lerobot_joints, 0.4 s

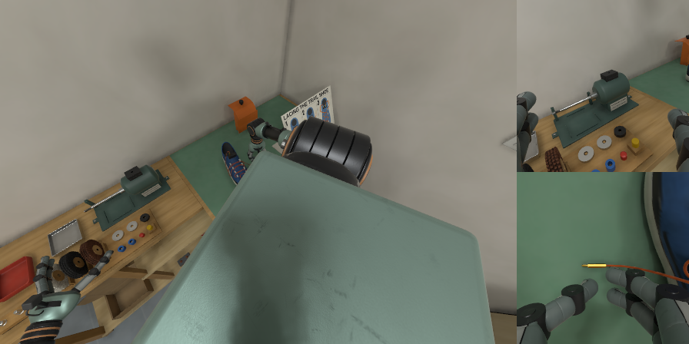R joints 1 44 60 48 -70 -66, 370 -591 860, 1 0 -100, 72 69 1, 7, tips 0 -13 144, 12 11 145, -12 11 145. L joints 5 12 87 86 -53 -1, 589 133 1075, 62 -76 -19, -78 -59 -20, 126, tips 0 75 145, 12 -74 147, -12 -74 147. Torso joints 901. Base. Head -62 57. Camera 85 -63 1649, 25 -48 -84, -89 -46 0
{"right_j1.pos": 1.4, "right_j2.pos": 44.3, "right_j3.pos": 59.7, "right_j4.pos": 48.2, "right_j5.pos": -69.7, "right_j6.pos": -65.6, "right_grip.pos": 6, "right_thumb_x.pos": 0.0, "right_thumb_y.pos": -13.5, "right_thumb_z.pos": 143.7, "right_index_x.pos": 11.5, "right_index_y.pos": 11.0, "right_index_z.pos": 145.4, "right_middle_x.pos": -11.5, "right_middle_y.pos": 11.0, "right_middle_z.pos": 145.4, "left_j1.pos": 4.7, "left_j2.pos": 11.8, "left_j3.pos": 87.0, "left_j4.pos": 86.4, "left_j5.pos": -52.8, "left_j6.pos": -1.2, "left_grip.pos": 100, "left_thumb_x.pos": 0.0, "left_thumb_y.pos": 75.1, "left_thumb_z.pos": 145.4, "left_index_x.pos": 11.5, "left_index_y.pos": -74.1, "left_index_z.pos": 146.5, "left_middle_x.pos": -11.5, "left_middle_y.pos": -74.1, "left_middle_z.pos": 146.5, "t1.pos": 901.1, "forward.pos": 0.0, "left.pos": 0.0, "turn_left.pos": 0.0, "pan.pos": -62.4, "tilt.pos": 57.2}

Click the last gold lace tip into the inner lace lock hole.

{"right_j1.pos": 2.0, "right_j2.pos": 43.8, "right_j3.pos": 59.9, "right_j4.pos": 47.0, "right_j5.pos": -70.2, "right_j6.pos": -94.8, "right_grip.pos": 11, "right_thumb_x.pos": 0.0, "right_thumb_y.pos": -15.7, "right_thumb_z.pos": 145.6, "right_index_x.pos": 11.5, "right_index_y.pos": 14.6, "right_index_z.pos": 146.9, "right_middle_x.pos": -11.5, "right_middle_y.pos": 14.7, "right_middle_z.pos": 146.9, "left_j1.pos": 4.7, "left_j2.pos": 11.8, "left_j3.pos": 87.1, "left_j4.pos": 86.4, "left_j5.pos": -52.8, "left_j6.pos": -1.2, "left_grip.pos": 100, "left_thumb_x.pos": 0.0, "left_thumb_y.pos": 75.2, "left_thumb_z.pos": 145.4, "left_index_x.pos": 11.5, "left_index_y.pos": -74.1, "left_index_z.pos": 146.5, "left_middle_x.pos": -11.5, "left_middle_y.pos": -74.1, "left_middle_z.pos": 146.5, "t1.pos": 901.1, "forward.pos": 0.0, "left.pos": 0.0, "turn_left.pos": 0.0, "pan.pos": -62.3, "tilt.pos": 57.2}
